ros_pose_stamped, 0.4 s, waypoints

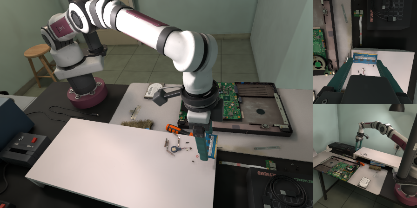R 450 383 122, 5 11 -99, 88 -48 -1, 67. Camera 688 275 513, -72 2 -69, 17 98 -14
pose: {position: {x: 0.4502, y: 0.3830, z: 0.1225}, orientation: {x: -0.860, y: -0.507, z: -0.051, w: 0.034}}
gripper: {position: 0.0665}

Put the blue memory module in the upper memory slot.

pose: {position: {x: 0.3528, y: 0.4281, z: 0.1214}, orientation: {x: -0.944, y: -0.327, z: -0.017, w: 0.043}}
gripper: {position: 0.0567}
